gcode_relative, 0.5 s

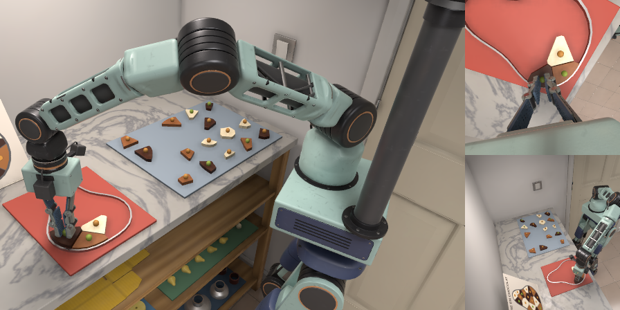R 523 333 46, 0 -1 -100, -94 -34 0, 12. Base. Camera -31 780 719, 29 -77 -56, -90 -42 10

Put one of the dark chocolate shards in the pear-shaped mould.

G91 G1 X-0.4 Y1.0 Z-3.8 A0.0 B0.0 C0.5 S0.0
